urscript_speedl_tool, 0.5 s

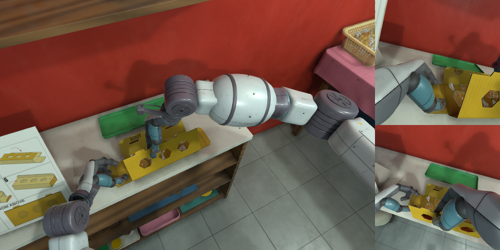R -123 661 375, -16 84 -52, -38 44 81, 0, tips 23 45 153, 26 70 155, 9 55 79. L -259 762 352, 56 70 45, 63 0 -78, 29, tips 23 -23 153, 22 -92 155, 9 -54 93. Base. Camera 782, -1 81 59, 100 1 0

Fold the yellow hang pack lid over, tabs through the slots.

speedl(in_tool([0.000, 0.000, 0.000, 0.00, 0.00, 0.00]), a=5) # right
rq_move(194) # right
set_thumb([-0.001, -0.035, 0.000]) # right
set_index([-0.008, 0.037, 0.000]) # right
set_middle([0.000, -0.001, 0.020]) # right
speedl(in_tool([0.000, 0.000, 0.000, 0.00, 0.00, 0.00]), a=5) # left
rq_move(224) # left
set_thumb([0.000, 0.000, 0.000]) # left
set_index([0.000, 0.000, 0.000]) # left
set_middle([0.000, 0.000, 0.000]) # left
set_base([0.000, 0.000, 0.000])
